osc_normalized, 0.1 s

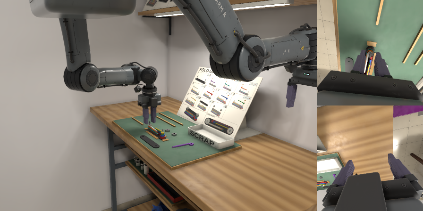R 636 -193 224, 0 0 -100, 0 -100 0, 94. L 369 347 63, 0 0 -100, 100 0 0, 27. Base. Camera -161 -628 452, 49 83 -28, 86 -51 0

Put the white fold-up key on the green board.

[0.000, 0.000, 0.000, 0.000, 0.000, 0.000, -1.00, -0.003, 0.002, -0.022, 0.000, 0.000, 0.000, 0.44, 0.000, 0.000, 0.000]
